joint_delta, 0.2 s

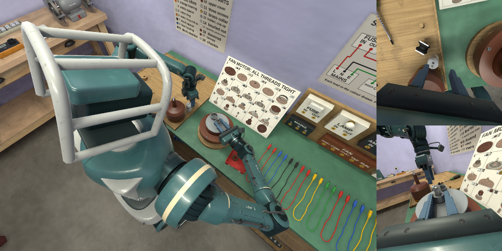R joints 38 48 -73 95 -8 30 -123, 449 -52 131, 28 96 -7, 96 -28 0, 25. L joints 95 35 -116 97 -88 66 38, 466 163 115, 0 -1 -100, -37 -93 1, 50. Torso joints 453. Base. Camera -10 -288 928, 36 37 -85, 67 -74 -3

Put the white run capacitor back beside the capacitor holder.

R511502485500519499485490 L503516474496501477568500 B500500500
